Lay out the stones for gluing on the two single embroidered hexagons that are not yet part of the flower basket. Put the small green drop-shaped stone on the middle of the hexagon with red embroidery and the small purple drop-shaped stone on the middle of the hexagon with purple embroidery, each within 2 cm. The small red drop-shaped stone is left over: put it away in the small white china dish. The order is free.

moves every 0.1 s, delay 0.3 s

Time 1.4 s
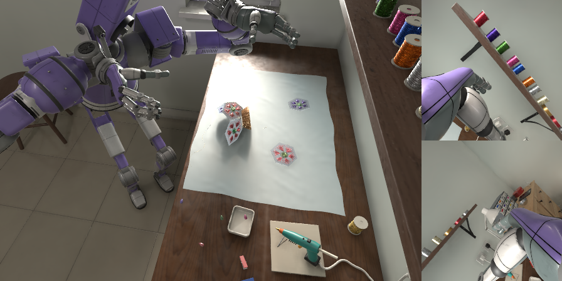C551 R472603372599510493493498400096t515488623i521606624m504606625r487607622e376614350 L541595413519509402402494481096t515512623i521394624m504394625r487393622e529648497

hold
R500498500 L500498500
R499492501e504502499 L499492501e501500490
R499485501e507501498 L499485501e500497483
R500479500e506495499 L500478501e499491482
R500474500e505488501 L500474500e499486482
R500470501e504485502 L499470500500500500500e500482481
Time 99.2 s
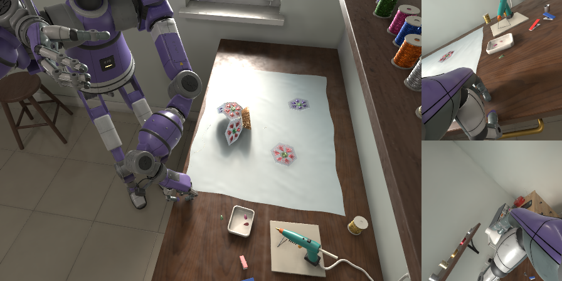C551 R448570360599510493493498400096t515488623i521606624m504606625r487607622e345602356 L475711357500599490400499491013t517473606i518433607m506457574r490460566e479649428

Li499499500
L501501500
hold
Li499499501
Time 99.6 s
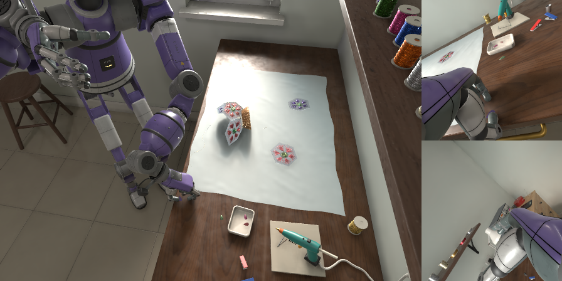C551 R448570360599510493493498400096t515488623i521606624m504606625r487607622e345601356 L477711357500599490400499491013t517473606i517433607m506457574r490460566e480649428

hold
L500501500
L500501501
Lt500495500i500504500
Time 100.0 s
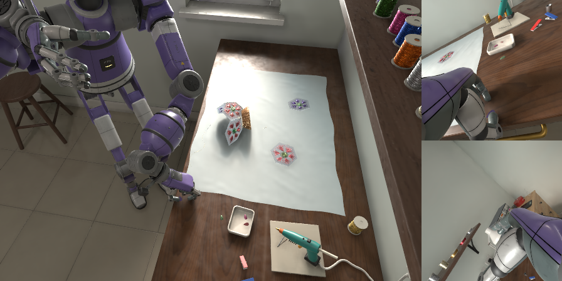C551 R448570360599510493493498400096t515488623i521606624m504606625r487607622e345601356 L477711357500599490400499491013t518473606i517433607m506457574r490460566e480649428

hold
Li501505500
Li501505500
hold
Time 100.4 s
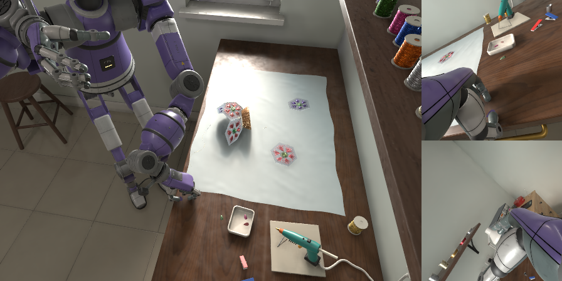C551 R448570360599510493493498400096t515488623i521606624m504606625r487607622e345601356 L477711358500599490400500491010t518471606i517435607m506457574r490460566e480649429

Lt500498500i500504500
Lt500498500i500504500
L499502500t500497501i500504501
Lt500497501i501504501
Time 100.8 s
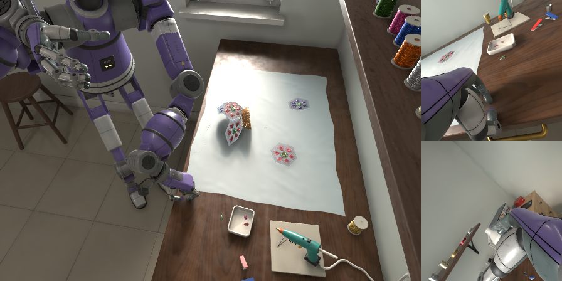C551 R448570360599510493493498400096t515488623i521606624m504606625r487607622e345601356 L477711358500599490400499491004t518468606i518440607m506457574r490460566e480649429

L500501500t500497501i501504501
Lt500497500i500505500
Lt500501499i500501499
Lt500499498i500502498m500500499r500500498
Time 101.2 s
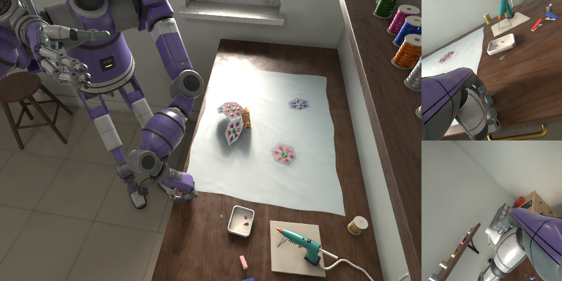C551 R448570360599510493493498400096t515488623i521606624m504606625r487607622e345601356 L477711358500599489400499491000t518464607i519445608m506457574r490460566e480649429

L500501500t501497498i501503498m500500497r500500497
hold
Lm500500497r500500497
Lt500499500i500501500m500500497r500500497
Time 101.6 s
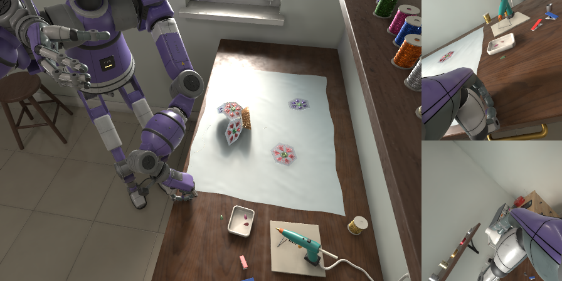C551 R448570360599510493493498400096t515488623i521606624m504606625r487607622e345601356 L477711358500599490400499491000t518463605i519448606m506457573r490460564e480649429

L500501500m500500497
Lt500499500i500501500m500500497r500499498
L500500500t500498500i500502500r500499498
Lm500499498
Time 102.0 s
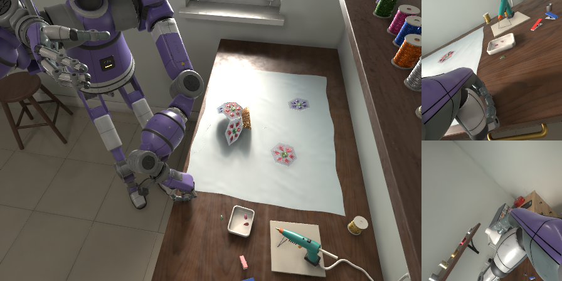C551 R448570360599510493493498400096t515488623i521606624m504606625r487607622e345601356 L477711358500599490400499491000t518462605i520449606m506457569r490460561e480649429

Lr500499498
Lt500497499i500502499m500499499r500499499
hold
L500500500t500498499
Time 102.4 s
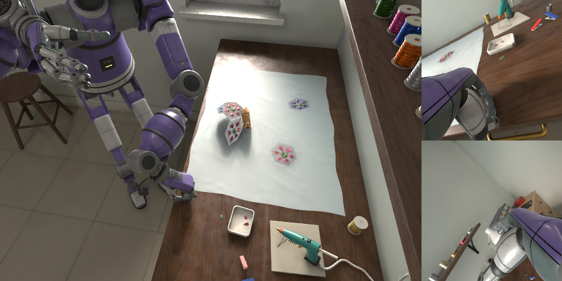C551 R448570360599510493493498400096t515488623i521606624m504606625r487607622e345601356 L477711358500599490400499491000t518462605i520450607m507456566r490458559e480649429

L500498500t500501500i500497500m500500502r500501502
L500497500t500507502i499490501m500499504r500501505
L500496501t500509501i498487501m500501507r500501506
L500497503t500508501m500500504r500501506
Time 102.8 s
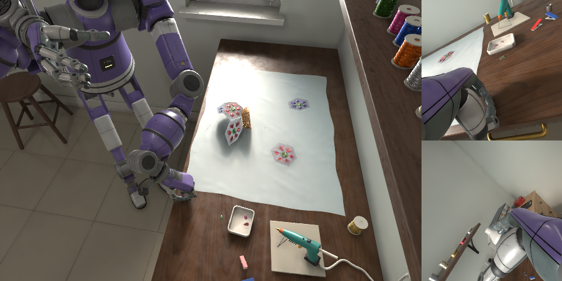C551 R448570360599510493493498400096t515488623i521606624m504606625r487607622e345601356 L477711358500599490400499491000t518461605i519449607m507456566r490458558e480649429

L500499504t500504500i499494500
L499501505i500498500m500500502
L499501506
L499502506
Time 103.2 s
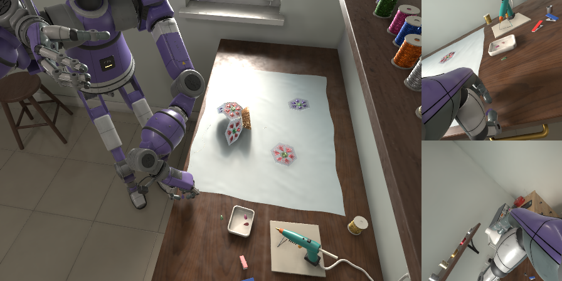C551 R448570360599510493493498400096t515488623i521606624m504606625r487607622e345601356 L477710358500599490400499491009t518470607i518437608m507456572r490460565e481649429

L499503503
hold
L500501500
hold
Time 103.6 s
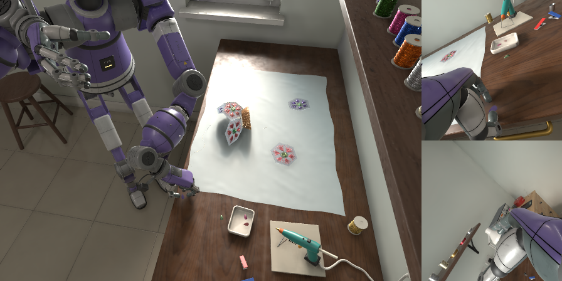C551 R448570360599510493493498400096t515488623i521606624m504606625r487607622e345601356 L476710361500599489400499491010t518471607i518436608m507456574r490460566e482650431

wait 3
L499501499
L499502498
L499502499
hold
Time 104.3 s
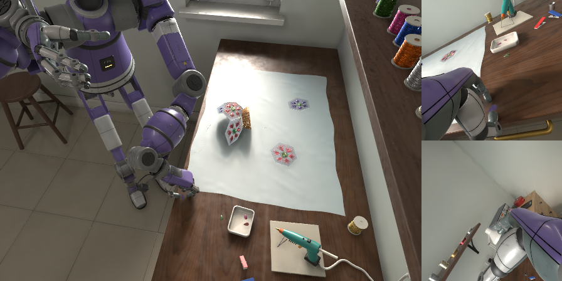C551 R448570360599510493493498400096t515488623i521606624m504606625r487607622e345601356 L476711361500599490400499491010t518471607i518436608m507456574r490460566e482650431

hold
Lt500496500i500504500
Lt500495500
Li500505500
Li501504500
Li501504500
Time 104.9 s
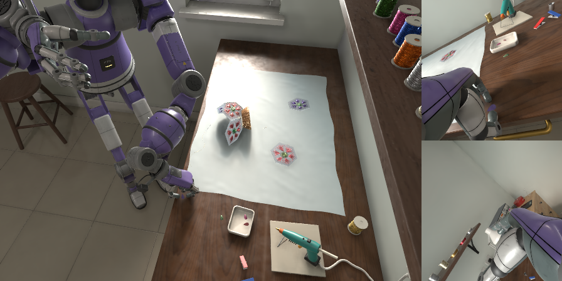C551 R448570360599510493493498400096t515488623i521606624m504606625r487607622e345601356 L476711360500599489400499491007t518469606i518437607m507456574r490460566e482650430

Lt500499500i501504500
Lt500498500i500504500
Lt500497501i500504501
Lt500501500i499500500
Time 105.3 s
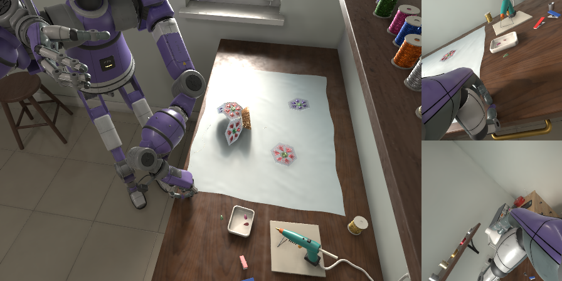C551 R448570360599510493493498400096t515488623i521606624m504606625r487607622e345601356 L476711360500599489400499491001t518465606i519442607m507456574r490460566e482650430

Lt500499499i500501499m500500499r500500499
Lt501498498i501503498m500500497r500500497
L500501500t500497499
Lm500500497r500500497
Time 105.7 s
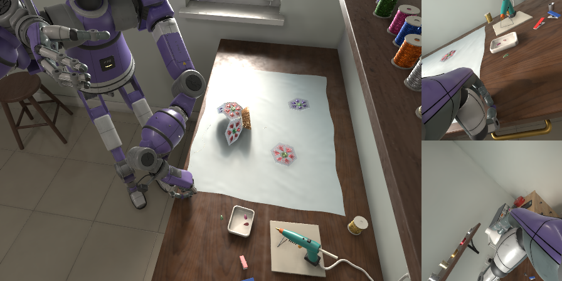C551 R448570360599510493493498400096t515488623i521606624m504606625r487607622e345601356 L476711360500599489400499491000t518464606i519445608m507456574r490460566e482650430

Lm500500497r500500497
Lm500500497
Lm500500497r500500497
L500502500
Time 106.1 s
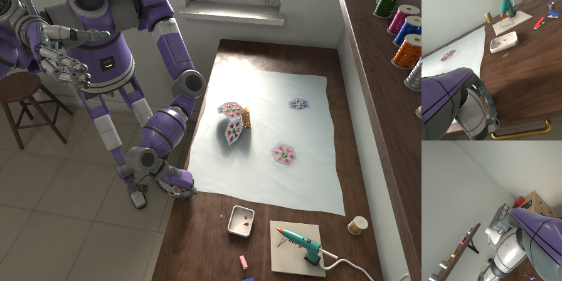C551 R448570360599510493493498400096t515488623i521606624m504606625r487607622e345601356 L476711360500599490400499491000t518464606i519445607m507456570r490460563e482650430

Lm500500497r500499498
hold
L500500500
Lr500499499
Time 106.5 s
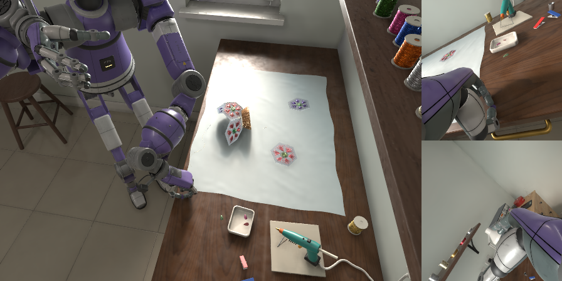C551 R448570360599510493493498400096t515488623i521606624m504606625r487607622e345601356 L476711360500599489400499491000t517464606i519445607m507456567r490460559e481650430

L500499500
L501497500t501498499i500501500
L501495500m500500501r500500501
L502493500m500500502
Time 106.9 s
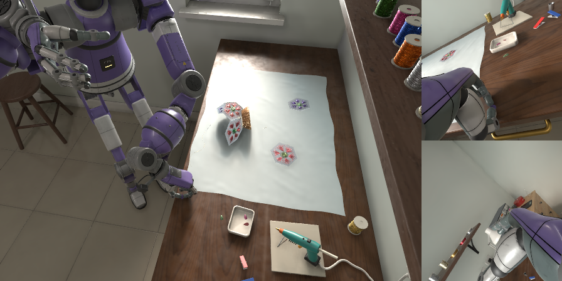C551 R448570360599510493493498400096t515488623i521606624m504606625r487607622e345601356 L476711360500599490400499491000t517464606i519445607m507456565r490458558e482650430

L503491500t500498499i500502500r500501502
L505490500m500500502
L507491501
L508492501
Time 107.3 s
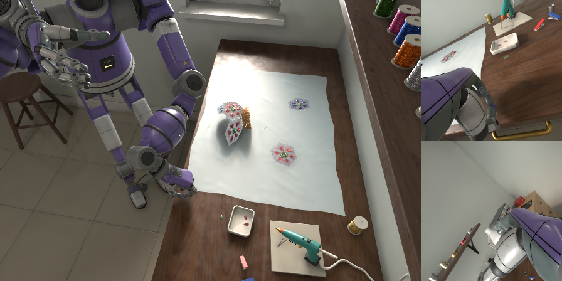C551 R448570360599510493493498400096t515488623i521606624m504606625r487607622e345601356 L477709360500599490400499491000t518464606i519445607m507456566r490458559e483649431

L508493501
hold
hold
hold
